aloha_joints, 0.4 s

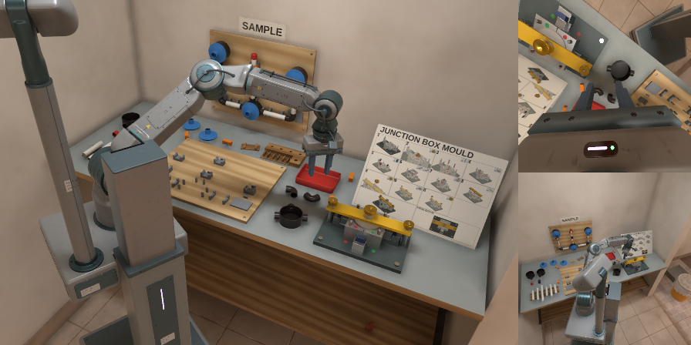R joints 86 54 -66 71 48 83 56, -228 -534 1081, 0 0 -100, 38 93 0, 39. Torso joints 559. Base. Camera -1020 278 1868, 65 -48 -58, -57 -82 4
[1.495, 0.938, -1.156, 1.246, 0.839, 1.449, 0.970, 0.36, 0.559, 0.000, 0.000, 0.000]

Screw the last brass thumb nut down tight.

[1.465, 0.898, -1.177, 1.290, 0.810, 1.457, 0.959, 0.36, 0.559, 0.000, 0.000, 0.000]
